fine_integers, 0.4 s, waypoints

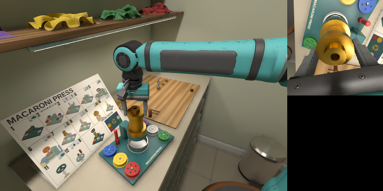R 586 21 201, 0 0 -100, 92 38 0, 66. Camera 337 404 559, 41 -75 -52, -89 -46 -4
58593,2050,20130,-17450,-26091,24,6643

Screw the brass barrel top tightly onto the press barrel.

58625,2007,20118,-26317,-17093,22,5647
